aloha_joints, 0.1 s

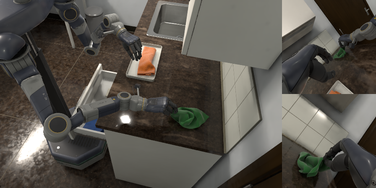R joints 34 67 -100 76 -33 -42 109, 717 -121 996, 77 7 -64, 64 6 77, 0, tips 15 42 124, 24 49 125, 6 53 124, -10 43 56, -22 41 51. L joints 42 21 -41 127 42 -71 -12, 475 99 1079, 47 -33 -82, -68 46 -57, 29, tips 15 -25 124, 24 -69 126, 6 -69 126, -10 -40 66, -21 -39 60. Torso joints 604. Base. Camera 658 -655 1761, -11 61 -79, 97 23 3
[0.738, 0.371, -0.721, 2.222, 0.734, -1.245, -0.217, 0.30, 0.015, -0.025, 0.124, 0.024, -0.069, 0.126, 0.006, -0.069, 0.126, -0.010, -0.040, 0.066, -0.021, -0.039, 0.060, 0.600, 1.168, -1.743, 1.332, -0.576, -0.740, 1.898, 0.00, 0.015, 0.042, 0.124, 0.024, 0.049, 0.125, 0.006, 0.053, 0.124, -0.010, 0.043, 0.056, -0.022, 0.041, 0.051, 0.604, 0.000, 0.000, 0.000]

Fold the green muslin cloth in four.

[0.738, 0.369, -0.722, 2.222, 0.734, -1.245, -0.219, 0.30, 0.015, -0.026, 0.124, 0.024, -0.069, 0.126, 0.006, -0.069, 0.125, -0.010, -0.040, 0.066, -0.021, -0.039, 0.060, 0.583, 1.180, -1.744, 1.380, -0.536, -0.858, 1.860, 0.00, 0.017, 0.056, 0.118, 0.021, 0.041, 0.122, 0.005, 0.048, 0.122, -0.011, 0.043, 0.056, -0.021, 0.041, 0.052, 0.604, 0.000, 0.000, 0.000]
